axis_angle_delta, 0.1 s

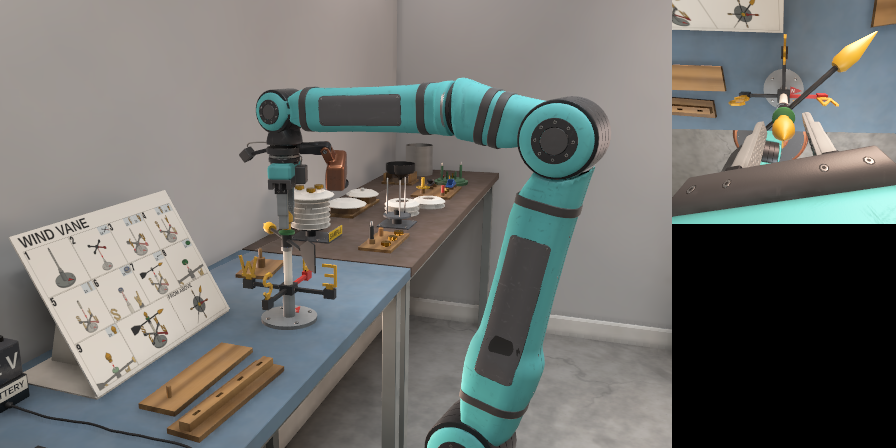R 479 -32 1021, 0 0 -100, 37 -93 0, 50. Camera -247 1070 1340, 47 -85 -24, -88 -48 -1

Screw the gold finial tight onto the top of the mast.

position: 0.0 0.0 2.6; rotation: 0.00 -0.10 -0.99 0.1
